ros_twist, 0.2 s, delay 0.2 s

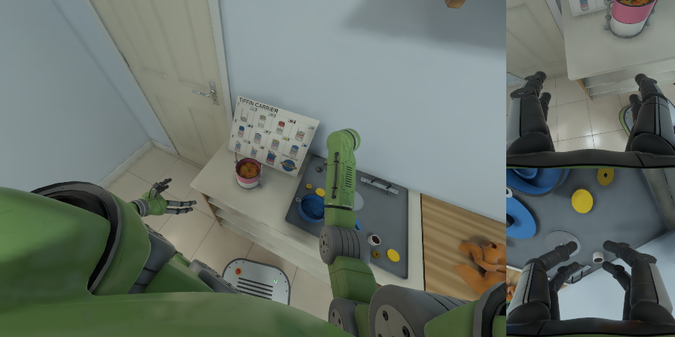R 567 -258 130, 17 -29 -94, 87 48 0, 37, tips 18 -27 147, 18 26 146, -18 26 146, -18 -26 147. L 329 375 133, 69 -24 -68, -44 -89 -13, 126, tips 18 74 147, 18 -74 147, -18 -74 147, -18 74 147. Base. Camera 102 16 763, 55 12 -83, 21 -98 0

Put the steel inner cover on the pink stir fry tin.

right_twist: {linear: {x: -0.068, y: -0.179, z: -0.080}, angular: {x: -0.16, y: -0.07, z: 0.04}}
right_gripper: {position: 0.037}
right_thumb: {thumb_x: 0.000, thumb_y: 0.000, thumb_z: 0.000}
right_index: {index_x: 0.000, index_y: 0.000, index_z: 0.000}
right_middle: {middle_x: 0.000, middle_y: 0.000, middle_z: 0.000}
right_ring: {ring_x: 0.000, ring_y: 0.000, ring_z: 0.000}
left_twist: {linear: {x: 0.000, y: 0.000, z: 0.000}, angular: {x: 0.00, y: 0.00, z: 0.00}}
left_gripper: {position: 0.126}
left_thumb: {thumb_x: 0.000, thumb_y: 0.000, thumb_z: 0.000}
left_index: {index_x: 0.000, index_y: 0.000, index_z: 0.000}
left_middle: {middle_x: 0.000, middle_y: 0.000, middle_z: 0.000}
left_ring: {ring_x: 0.000, ring_y: 0.000, ring_z: 0.000}
cmd_vel: {linear: {x: 0.000, y: 0.000}, angular: {z: 0.00}}
